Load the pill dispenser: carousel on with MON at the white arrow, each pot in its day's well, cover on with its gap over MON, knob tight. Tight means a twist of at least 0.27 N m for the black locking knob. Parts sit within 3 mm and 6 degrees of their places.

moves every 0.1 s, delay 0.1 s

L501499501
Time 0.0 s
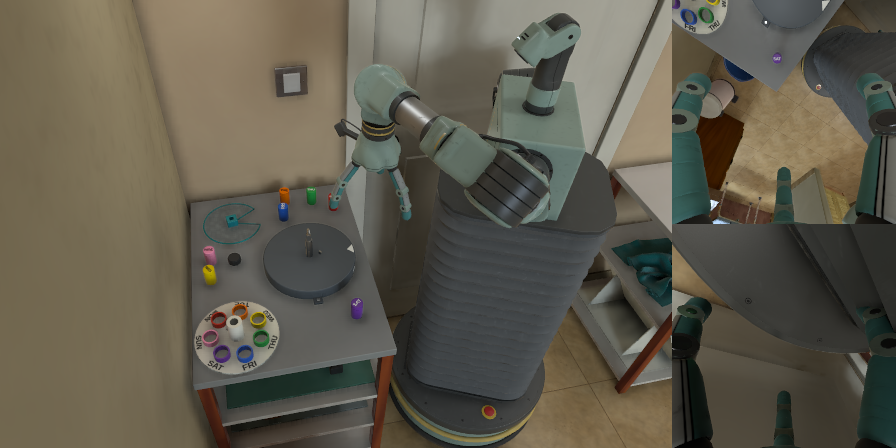C544 R620902567488599503401488491142t500418647i571541647m429541647e633774564 L519677454500600500523500597142t500582647i571459647m429459647e560624398

B500503504
R500499500 B501510513
B502521526
B503532539
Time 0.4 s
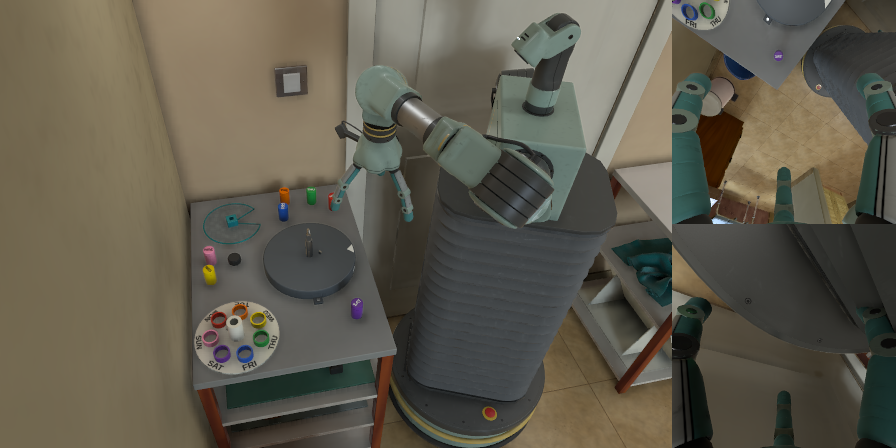C544 R618902565488599502401488488142t500418647i571541647m429541647e631774563 L519677451500600499520501598142t500582647i571459647m429459647e561624395

L500500493 B503542552
B503549562
B503555569
B503560574
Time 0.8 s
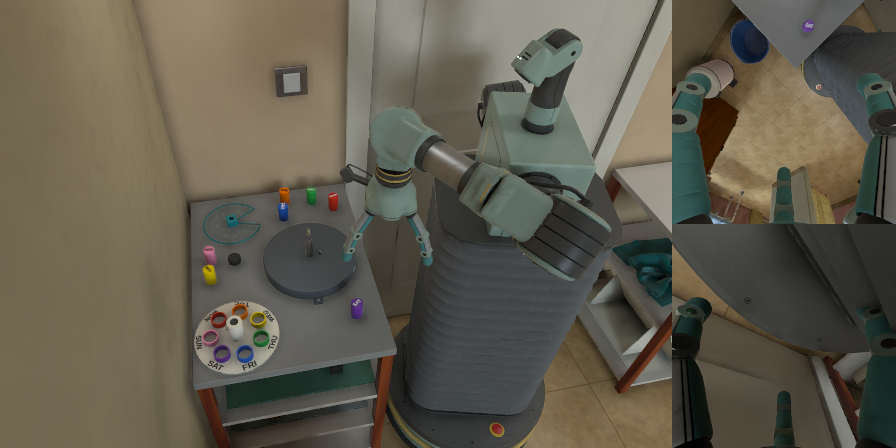C544 R604902547488599501404489473142t500418647i571541647m429541647e620774549 L524678417500600500505500600142t500582647i571459647m429459647e573624373

B502563578
B502563579
B502561578
B503558573
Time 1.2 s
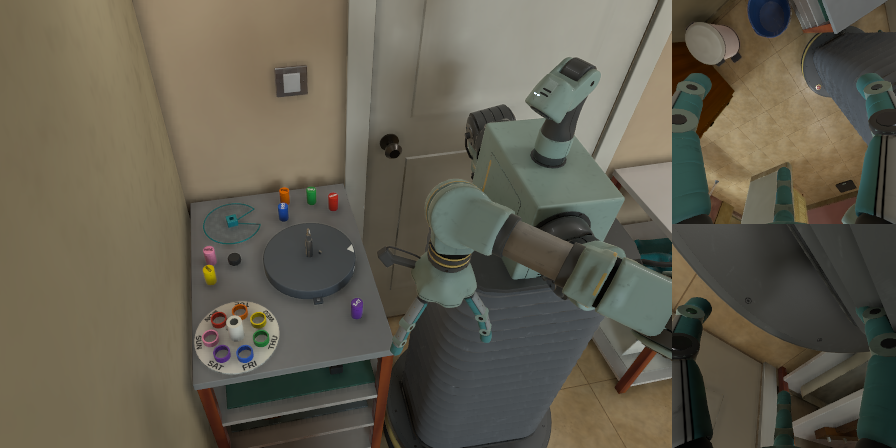C544 R590902517488599498413489452142t500418647i571541647m429541647e605774523 L541678373500600500483500598142t500582647i571459647m429459647e599624342

B503553566
B502546557
B502537547
B502527535
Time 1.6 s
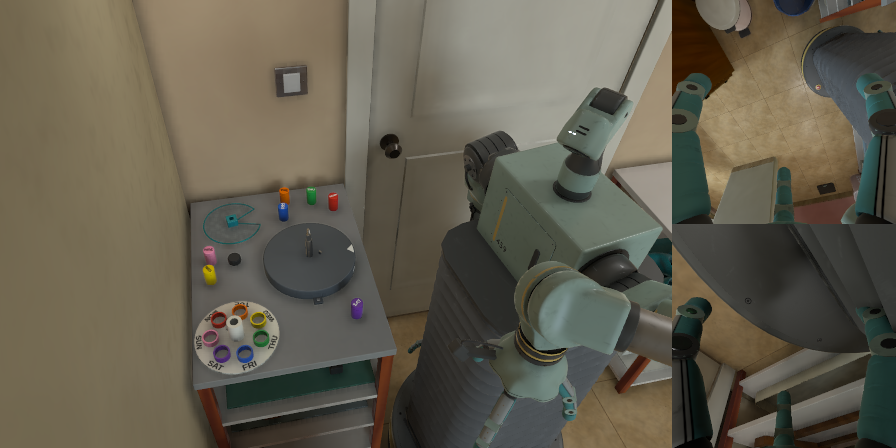C544 R584902491489599496423489437142t500418647i571541647m429541647e597774499 L563678340500600500465500594142t500582647i571459647m429459647e626624319

B502517522
B501507509
hold
hold
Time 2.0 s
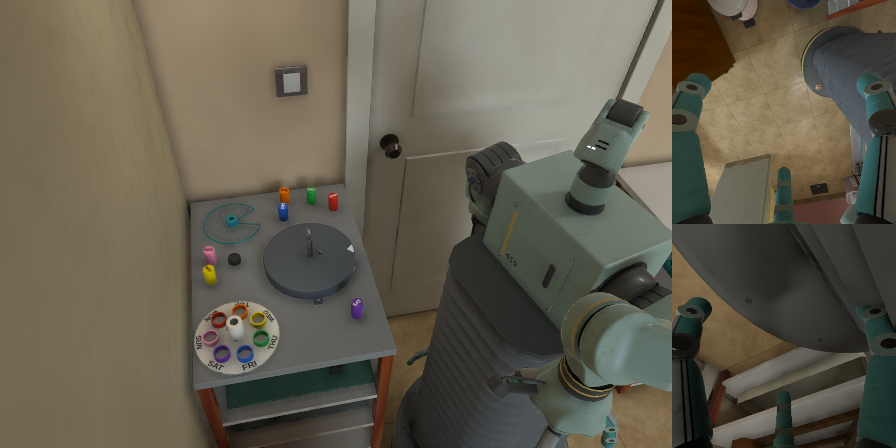C544 R583902484489599495427489433142t500418647i571541647m429541647e595774490 L570678332500600500460500591142t500582647i571459647m429459647e636623313

hold
hold
hold
hold
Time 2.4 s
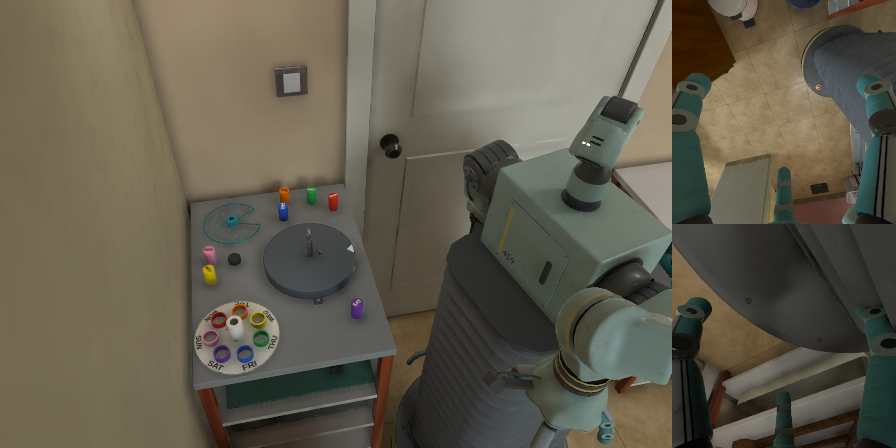C544 R583902484489599495427489433142t500418647i571541647m429541647e595774490 L569677333500600500460500592142t500582647i571459647m429459647e637624313

hold
R500500501
hold
hold
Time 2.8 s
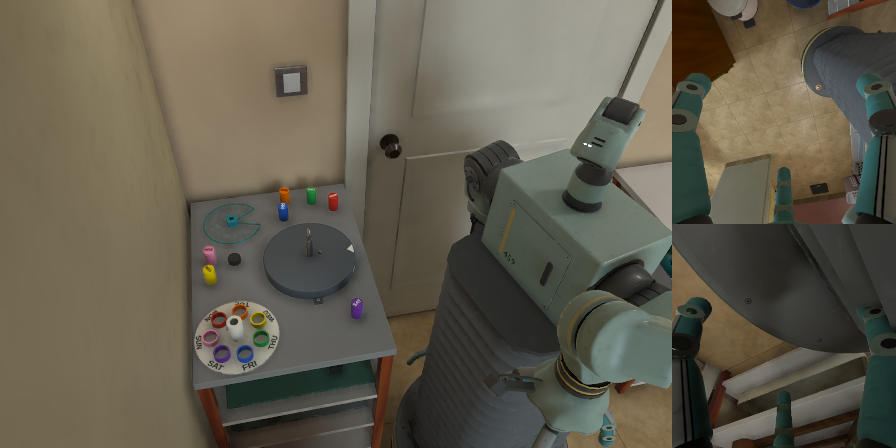C544 R583902484489599495427489433142t500418647i571541647m429541647e595774490 L569677333500600500460500592142t500582647i571459647m429459647e637624313

hold
R500499500t500501500i499500500m501500500
R498496501499499503500t500509500i492496500m508496500
R495491502498499506500t500512500i490494500m510494500
R490481507497498512500t500511500i491494500m509494500
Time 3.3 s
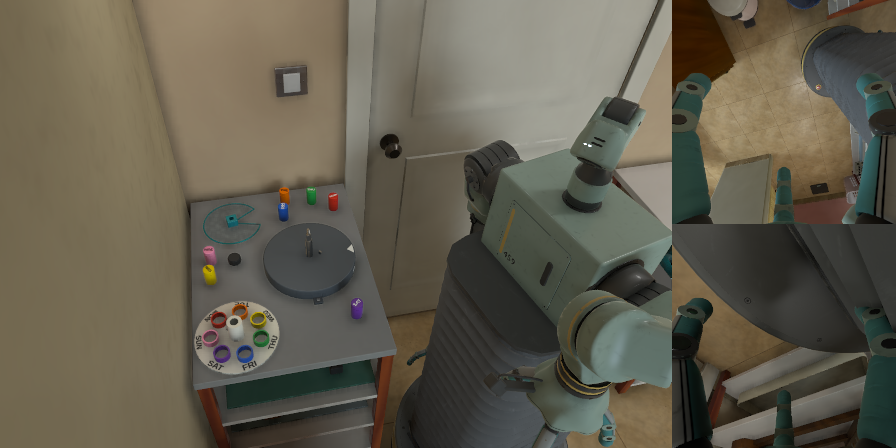C544 R583902484488599495427488433141t500421647i568540647m432540647e595774490 L570677333500600500460500592142t500582647i571459647m429459647e637624313

R483470510496497517500t500507499i491495499m509495499
R478458515496497521500t500506500i491495500m509495500
R474448518497496524500t500505500i491495500m509495500
R474440518497496526500t500506500i490494500m510494500
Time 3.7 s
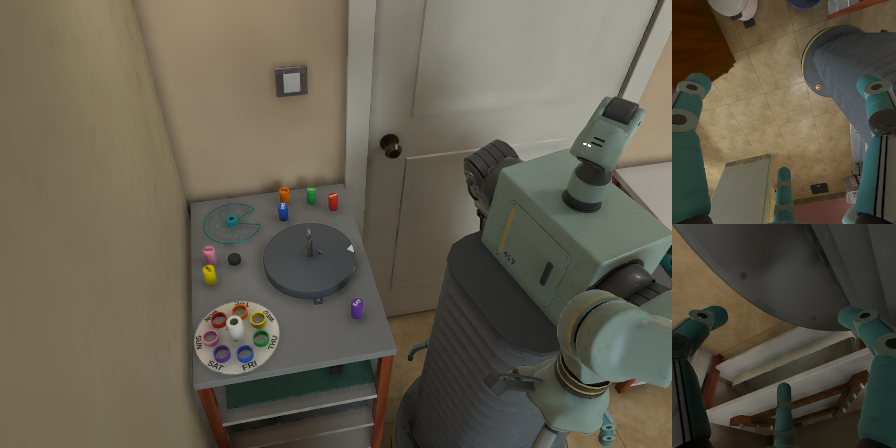C544 R578894486474596491431475432113t500434647i555532647m445532647e609770498 L570677333500600500460500592142t500582647i571459647m429459647e637624313

R474435517497496527500t500507500i490494500m510494500
R475431514497496527500t500508500i490494500m510494500
R477429512497497526500t500508500i490494500m510494500
R478428509496497526500t500508500i490494500m510494500
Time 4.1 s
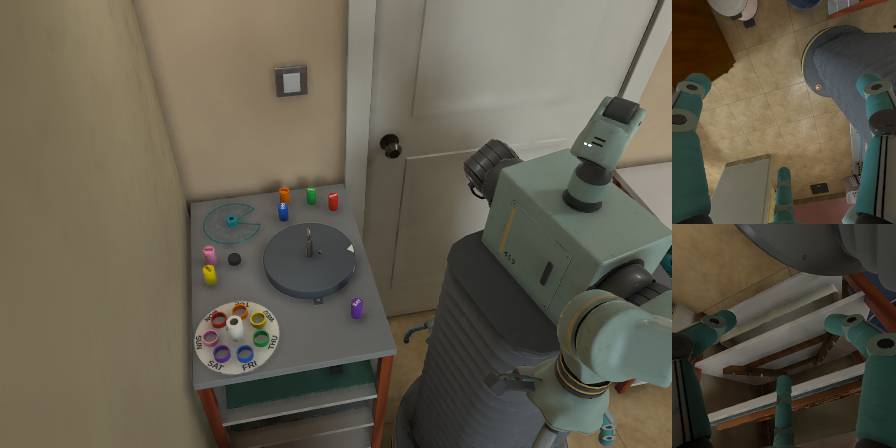C544 R569875491450585487444456430089t500442647i543525647m457525647e627761505 L570677333500600500460500592142t500582647i571459647m429459647e636624313

R480427506495497526500t500508500i490494500m510494500
R481427504495497526500t500509500i495497500m505497500
R482427503495498525500t500512500i496498500m504498500
R483427504495499525500t500512500
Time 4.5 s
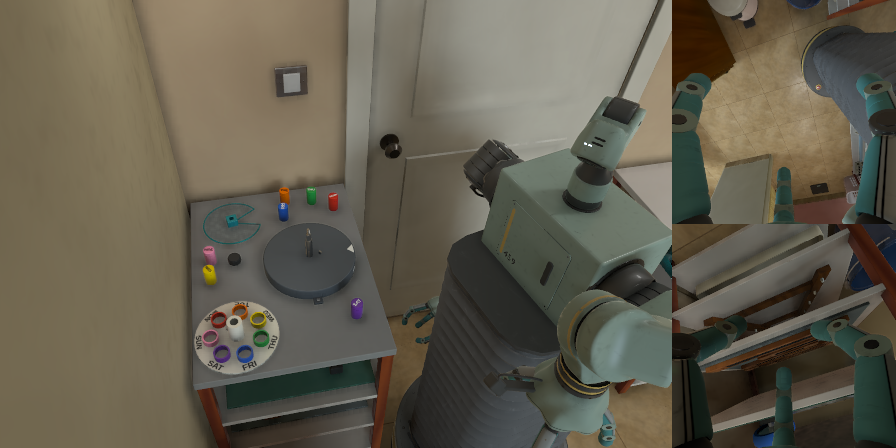C544 R562852493429568482460440430066t500453647i533519647m467519647e640752507 L570677333500600500460500592142t500582647i571459647m429459647e636624313

R483427504494499525500t500508498i488493496m512493496
R483427505494499525500t500503500i499500500m501500500
R483428507494499524500t500501500
R483428509495499524500
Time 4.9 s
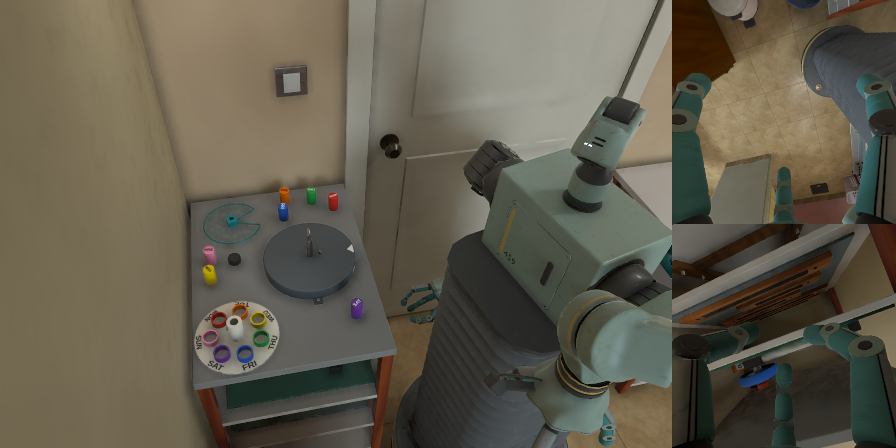C544 R556829495414547478478429433047t500464646i526515645m474515645e648745507 L570677333500600500460500592142t500582647i571459647m429459647e636624313

R482429511496499524500
R481429514497499523500i501500500m499500500
R480430516498499523500
R480430517499499522500
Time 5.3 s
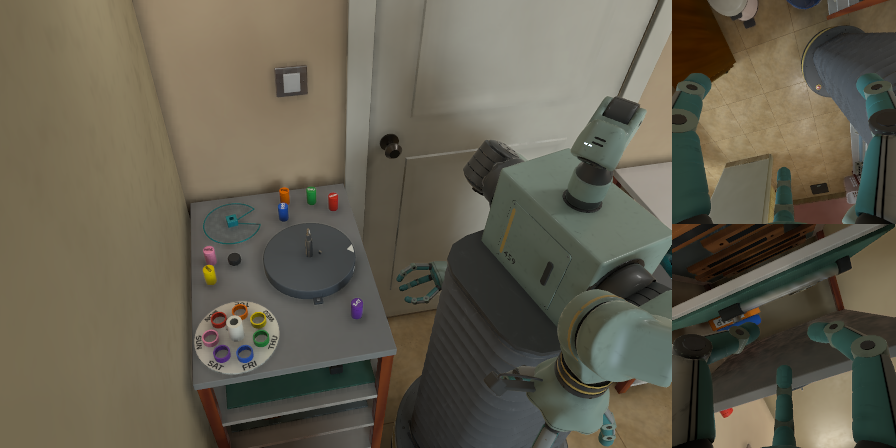C544 R550806498406523475498423436054t500464646i530518647m470518647e652740508 L570677333500600500460500592142t500582647i571459647m429459647e636624313

R479431517499499522500
R479431517500498521500
R478430516501498521500
R477430514502497520500
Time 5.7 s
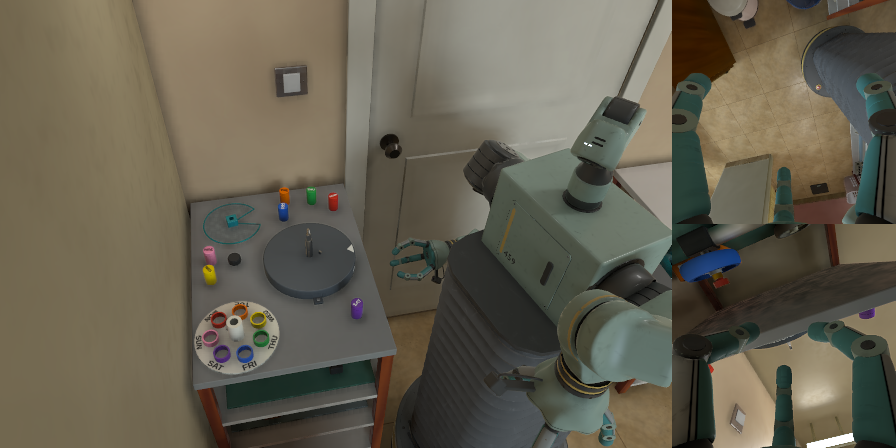C544 R544783503403501474517424437054t500464646i530518647m470518647e653737511 L570677333500600500460500592142t500582647i571459647m429459647e636624313

R476430512502496520500
R475430509502495519500
R474430506502494519500
R472430502502494518500
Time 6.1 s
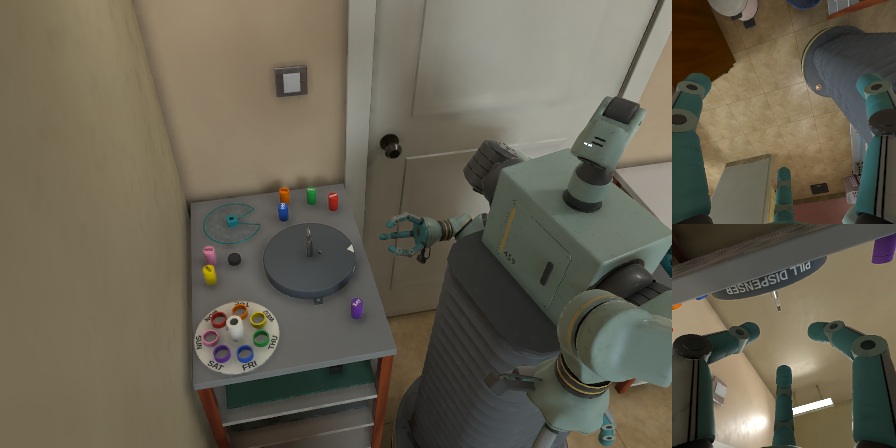C544 R536761507407481470535432436054t500464646i530518647m470518647e651737516 L570677333500600500460500592142t500582647i571459647m429459647e636624313

R471431498502493517500
R469432493502493516500
R467433488502492515500
R464437482502492514500
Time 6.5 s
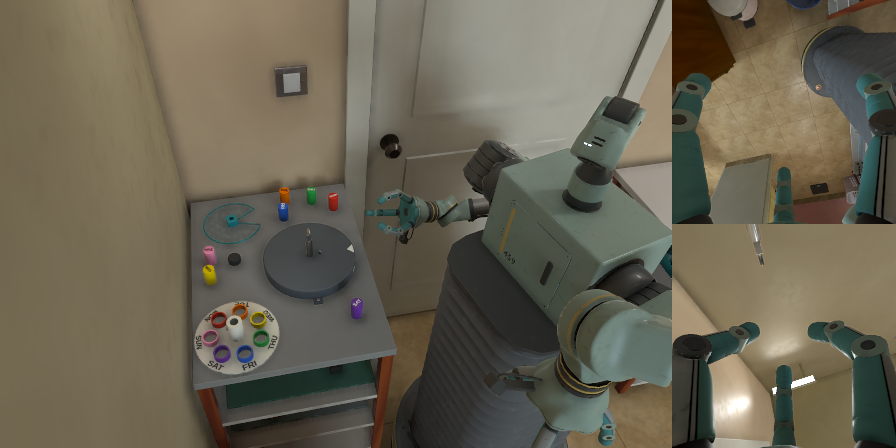C544 R527739506414465462551441437054t500464646i530518647m470518647e645739523 L570677333500600500460500592142t500582647i571459647m429459647e636624313

R461441477501492512500
R456448471501492508500
R453454466501493505500
R449462461501493501500
